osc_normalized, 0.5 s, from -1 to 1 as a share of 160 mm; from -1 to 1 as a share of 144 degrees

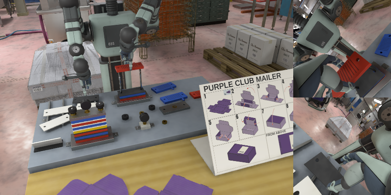R 345 -225 61, 0 0 -100, -99 13 0, 69, tips 13 -2 104, 20 80 105, 5 80 105, -8 34 55. L 420 1 195, 0 0 -100, 100 0 0, 52, tips 12 -6 104, 20 -70 105, 5 -70 105, -8 -36 47. Base. Camera 1526 -210 648, -84 22 -49, 28 96 -4

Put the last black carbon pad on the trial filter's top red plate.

[0.015, -0.005, -0.209, 0.000, 0.000, 0.004, -0.71, 0.000, 0.000, 0.000, 0.000, 0.000, 0.000, 0.000, 0.000, 0.000, 0.000, 0.000, 0.000, 0.000, 0.010, -0.047, 0.000, -0.003, -0.004, 0.07, 0.000, 0.000, 0.000, 0.000, 0.000, 0.000, 0.000, 0.000, 0.000, 0.000, 0.000, 0.000, 0.000, 0.000, 0.000]
